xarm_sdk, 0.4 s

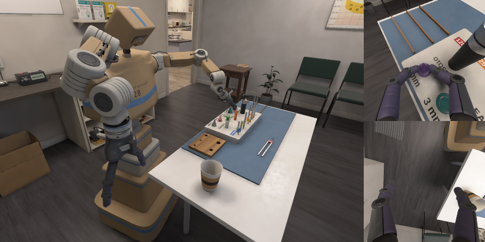R 417 -527 251, 0 0 -100, 0 100 0, 126, tips 0 -74 146, 0 74 147. L 541 488 61, 48 51 -71, 73 -68 0, 17, tips 0 16 146, 0 -17 146. Base. Camera 692 -802 634, -35 80 -49, 91 41 2
right.set_servo_cartesian([417.5, -526.7, 251.5, 179.9, -0.1, 180.0])
right.set_gripper_position(850)
right.move_thumb(0.0, -74.4, 146.1)
right.move_index(0.0, 73.6, 146.7)
left.set_servo_cartesian([541.1, 488.3, 60.5, 179.9, -44.8, 47.0])
left.set_gripper_position(113)
left.move_thumb(0.0, 16.2, 145.8)
left.move_index(0.0, -17.2, 146.0)
base.move(0.0, 0.0, 0.0)

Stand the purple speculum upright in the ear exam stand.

right.set_servo_cartesian([417.4, -526.8, 251.5, 179.9, -0.1, 180.0])
left.set_servo_cartesian([541.2, 488.2, 59.8, 179.9, -44.8, 46.9])
left.set_gripper_position(130)
left.move_thumb(0.0, 18.5, 145.8)
left.move_index(0.0, -19.4, 146.1)
